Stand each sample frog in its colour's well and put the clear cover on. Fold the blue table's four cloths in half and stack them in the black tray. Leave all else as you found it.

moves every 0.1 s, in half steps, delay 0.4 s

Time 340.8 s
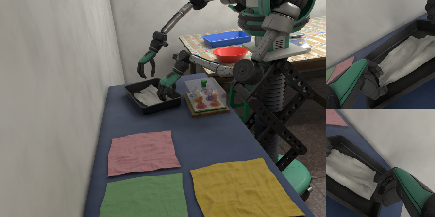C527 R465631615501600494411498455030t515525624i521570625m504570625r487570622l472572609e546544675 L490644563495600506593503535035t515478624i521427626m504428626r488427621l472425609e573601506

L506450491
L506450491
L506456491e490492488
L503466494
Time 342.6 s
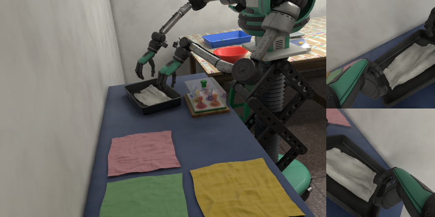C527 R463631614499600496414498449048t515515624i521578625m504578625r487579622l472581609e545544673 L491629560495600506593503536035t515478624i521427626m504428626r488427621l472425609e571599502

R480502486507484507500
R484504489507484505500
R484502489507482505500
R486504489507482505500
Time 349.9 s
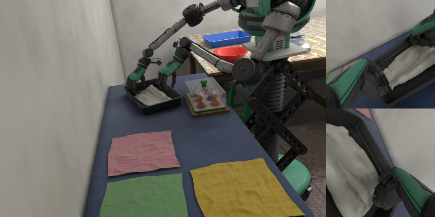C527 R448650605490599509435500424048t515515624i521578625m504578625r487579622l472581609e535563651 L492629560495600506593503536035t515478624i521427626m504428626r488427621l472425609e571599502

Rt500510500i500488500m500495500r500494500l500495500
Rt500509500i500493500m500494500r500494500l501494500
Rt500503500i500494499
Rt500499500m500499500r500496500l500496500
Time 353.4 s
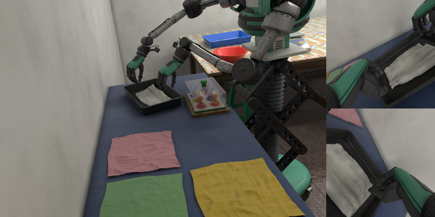C527 R450633608496600504428499431008t515535624i521559626m504558625r487559622l473561609e537553660 L491629560495600506593503536035t515478624i521427626m504428626r488427621l472425609e571599502

hold
R500496502
hold
hold
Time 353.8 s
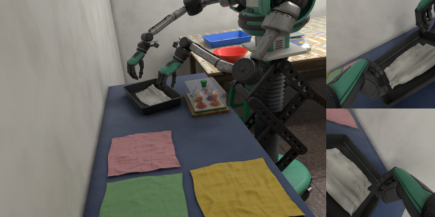C527 R451629610500600501424500435008t515535624i521559626m504558625r487559622l473561609e538550663 L491629560495600506593503536035t515478624i521427626m504428626r488427621l472425609e571599502

hold
R500506498502500502500t500497500i500503500m500504500r500503500l500503500
R499510496t500491500i500509500m500509500r500509500l500508500
R497518493503500505500t500487500i500513500m500513500r500512499l500512500
R495524493505500505500
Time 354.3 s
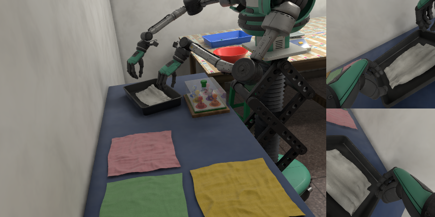C527 R451628610500600500423500436008t515535624i521559626m504558625r487559622l473561609e538549663 L491629560495600506593503536035t515478624i521427626m504428626r488427621l472425609e571599502

R493532491509498508500r500505500l500506500
R494536489511498508500
R494538489510498510500
R495538491508500510500
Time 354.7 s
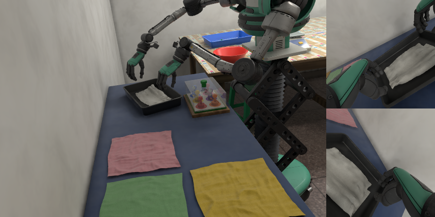C527 R451631609498600502423500436029t515525624i521569626m504569625r487569621l473571609e538550662 L491629560495600506593503536035t515478624i521427626m504428626r488427621l472425609e571599502

R497538493e492510478
R496536497
R498532500
R500530500
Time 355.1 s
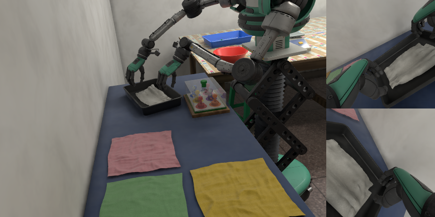C527 R449638608493599509424500435036t515522624i521572626m504572625r487572622l473575609e536552658 L491629560495600506593503536035t515478624i521427626m504428626r488427621l472425609e571599502

R500522498
R500518500
R500512500
R500508500502500500500
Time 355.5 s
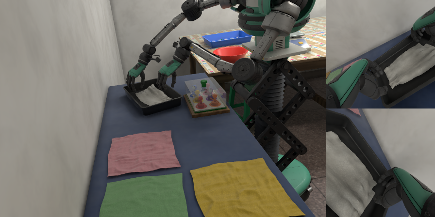C527 R449645607491599510424500435036t515521624i521572626m504572625r487572622l473575609e535555654 L491629560495600506593503536035t515478624i521427626m504428626r488427621l472425609e571599502

hold
hold
hold
R500500500
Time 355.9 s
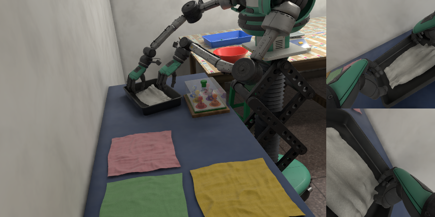C527 R448648607491599510424499435036t515521624i521572626m504572625r487572622l473575609e535558653 L491629560495600506593503536035t515478624i521427626m504428626r488427621l472425609e571599502

R500504500
R500506500
R500506502
R500504502
hold
R500506502
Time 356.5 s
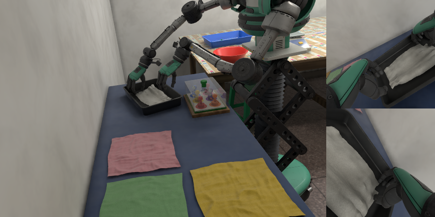C527 R448649607491599511424500435036t515521624i521572626m504572625r487572622l473575609e535558652 L491629560495600506593503536035t515478624i521427626m504428626r488427621l472425609e571599502

hold
R502504502
Ri500501500
R502504502500500500500
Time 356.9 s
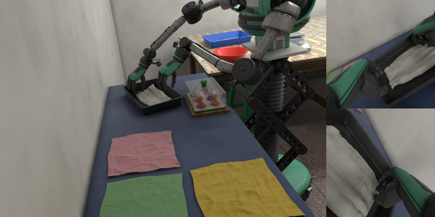C527 R448650607491599510424500435036t515521624i521572625m504572625r487572622l473575609e535559652 L492629560495600506593503536035t515478624i521427626m504428626r488427621l472425609e571599502

hold
hold
Rt500502500i500498500m500497500r500497500l500498500
Rt500508500i500492500m500491500r500491500l500493500
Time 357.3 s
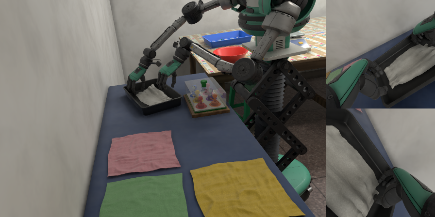C527 R448650607491599510424499435036t515522624i521572625m504572625r487572622l473575609e535559652 L492629560495600506593503536035t515478624i521427626m504428626r488427621l472425609e571599502

Rt500512500i500488500m500488500r500488500l500489500
Rt500511500i500488500m500489500r500489500l500488500
Rt500504500i500494500m500494500r500494500l500494500
Rt500504500i500495500l500496500
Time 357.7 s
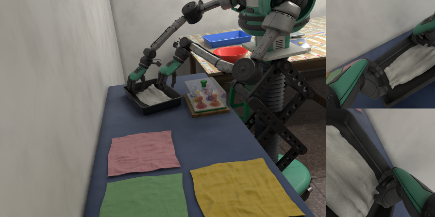C527 R448650607490599510424499435033t515523624i521572625m504570625r487570622l472573610e535559652 L492629560495600506593503536035t515478624i521427626m504428626r488427621l472425609e571599502

Rt501505498i500495498m500498499r500496500l500495500
Rt502518494i500489496m500494498r500494500l500493500
Rt503524490i499486495m501492497
Rt502517493i499491497
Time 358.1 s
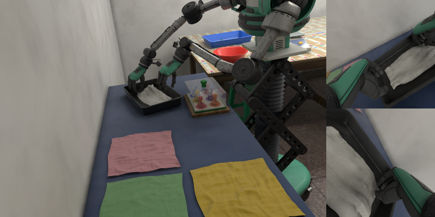C527 R448649607490599510424499435011t515533624i521561626m504558626r487558622l472561610e535559652 L492629560495600506593503536035t515478624i521427626m504428626r488427621l472425609e571599502

Rt501507497i499494498m500498499r500498500l500498499
R500502502t500490504i500503502m499506502r500506500l499504499
R500500500
Ri501504501l499507500
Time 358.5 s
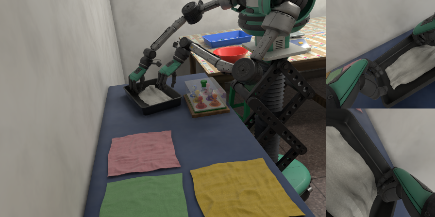C527 R448650607490599510424499435000t515546621i521554624m504552623r487553622l473555610e535559652 L491629560495600506593503536035t515478624i521427626m504428626r488427621l472425609e571599502

Rl500503500
Ri501504501
Ri500503501
Rt500498500i500503501
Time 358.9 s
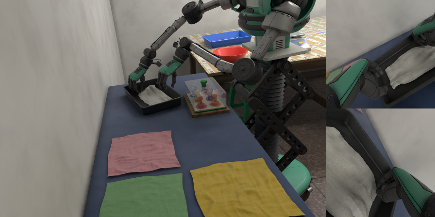C527 R449650607490599510424499435003t515538624i520554625m504557625r487557622l472558609e535559652 L492629560495600506593503536035t515478624i521427626m504428626r488427621l472425609e571599502

R500500500
R500496500i500503501
R500490500
R500482498
R500474498t500501500i500499500
R502468498i500498499
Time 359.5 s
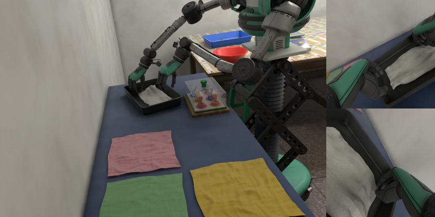C527 R449650607491599510424500435006t515536624i521557625m504557625r487558622l473561609e535559652 L492629560495600506593503536035t515478624i521427626m504428626r488427621l472425609e571599502

R502462498
R507458497498500500500i500499500
R509452497494504497500
R514450500493508493500
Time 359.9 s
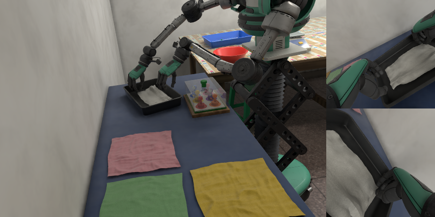C527 R448646607490599510424500435007t515536624i521559626m504557625r487558622l473561609e535557654 L491629560495600506593503536035t515478624i521427626m504428626r488427621l472425609e571599502

R514448500491510492500e508466526
R518450501490510490500
R516454501489510492500
R514460500491508492500
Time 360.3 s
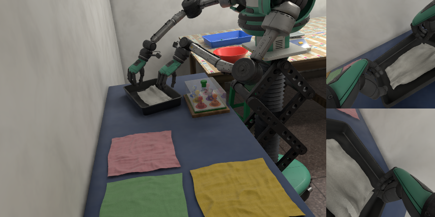C527 R450637607492599508423499436006t515536624i521558626m504557625r487558622l473561609e536552658 L491629560495600506593503536035t515478624i521427626m504428626r488427621l472425609e571599502

R510470500495506495500
R508480501497504495500
R504488499
hold
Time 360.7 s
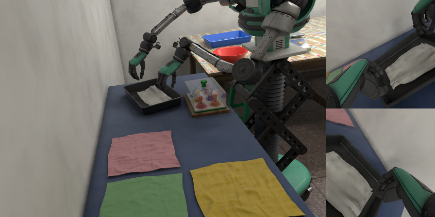C527 R453628606497600502419499442006t515536624i521557626m504557625r487558622l473561609e538546663 L491629560495600506593503536035t515478624i521427626m504428626r488427621l472425609e571599502

hold
hold
R499498492t500496500i500503500m500503500r500503500l500503500 L495496491t500503500i500498500m500497500r500498500l500497500
R499498482t500491500i500509500m500509500r500509500l500508500 L492494478t500508500i500492500m500491500r500492500l501493500
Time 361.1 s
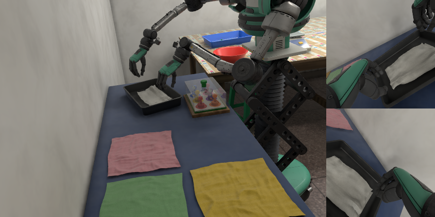C527 R455624606500600500417500444006t515536624i521557626m504557625r487558622l473561609e539544665 L491629560495600506593503536035t515478624i521427626m504428626r488427621l472425609e571599502

R498496465t500486500i500514500m500513500r501508499l499513501 L484490461t500513500i500488500m500487500r500487500l501490500
R498496453t500484500i500517500m500516500r501511500l499516500 L479490448r500490500
R496496438t500483500i500517500m500517500r500513500l500515500e480496464 L468490436500502500500l500496500
R498498429500502500500t500486500i500513500m500514500r499518500l501511500e475494455 L460492426500508500500
R498500427498508500500r500512500e478492454 L453496421500516500500l500498500
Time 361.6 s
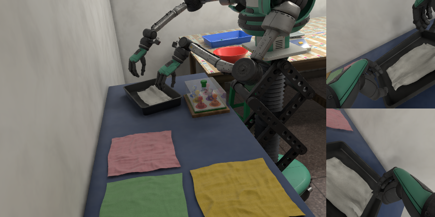C527 R455624604500600500417500444018t515530624i521563626m504564625r487564622l473566609e538544664 L490628557495600506593503535046t515484624i521422626m504422626r488422622l473420609e571598501

R500504431498516500500r500507500l501502500 L449500420498524500500
R502506431496522499500l500503500 L445502419498526500500
R504508428496526499500 L445502421498526500500
R505510426496526499500 L445502421498524500500
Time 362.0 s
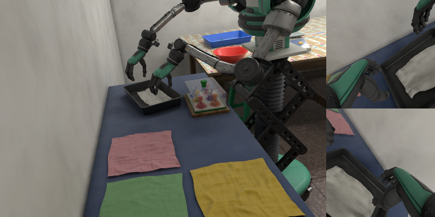C527 R454624592500600500417500445057t515511624i521583626m503583625r487582622l472585609e534544658 L483626544495600506595503532062t515492624i521415626m504415626r488414621l473414609e571596494

R505510426496524499500 L448502424498522500500
R505510434498522500500e487506443 L453502433500520500500
R504508444498520500500 L459502442500518500500
R502504456498516502500 L467502454500516500500
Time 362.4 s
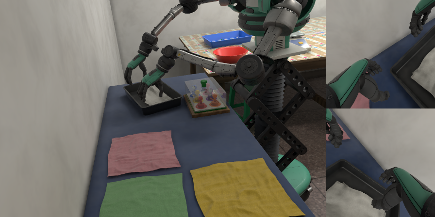C527 R454625578501600498409500458061t515509624i521585626m503585625r488586622l473589609e530544648 L472627529498600505599502515062t514492624i521415626m504415626r488414621l473412609e570591485

R504506466498512500500 L474502463498512502500
R502502476498508500500 L482500475498508502500
R501502482500506500500 L489500484500504500500
L495498491500502500500
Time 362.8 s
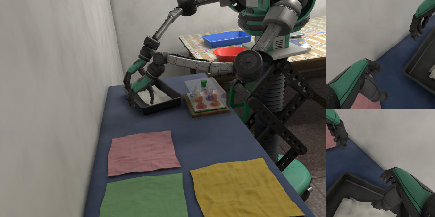C527 R455627565501600496404499472061t515508624i521585626m503585625r488586622l473588609e528546637 L463628516499600505600501501062t514492624i521415626m504415626r488414621l473412609e567586481

hold
hold
hold
L500500500
